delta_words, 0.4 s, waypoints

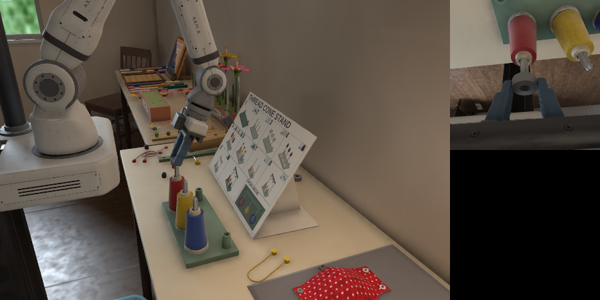R -124 401 833, -41 90 -15, 33 0 -94, 31. Base. Camera 576, 0 41 91, 100 -1 0

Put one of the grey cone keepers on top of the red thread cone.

R down 28 tipaway 0 close 6 B500500500
